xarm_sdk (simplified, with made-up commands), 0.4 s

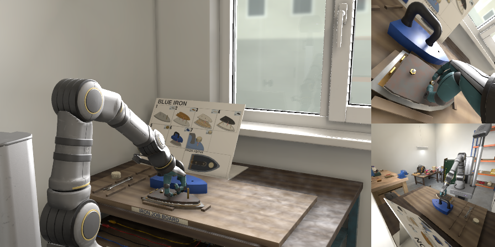R 477 -42 37, -1 1 -100, 94 -35 -2, 8, tips 14 24 91, 15 54 92, 6 36 62. Base. Camera -578 -574 498, 89 42 -19, 42 -91 -1
arm.set_servo_cartesian([477.1, -42.0, 37.0, -178.9, -0.5, 69.5])
arm.set_gripper_position(87)
arm.move_thumb(14.2, 24.4, 90.5)
arm.move_index(14.6, 54.2, 91.7)
arm.move_middle(5.6, 36.2, 62.3)
base.move(0.0, 0.0, 0.0)

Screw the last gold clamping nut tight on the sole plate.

arm.set_servo_cartesian([479.5, -43.0, 38.0, -179.7, -0.3, 98.6])
arm.set_gripper_position(88)
arm.move_thumb(14.2, 24.5, 90.5)
arm.move_index(14.5, 54.4, 91.9)
arm.move_middle(5.6, 36.3, 62.4)
base.move(-0.1, -0.1, 0.0)
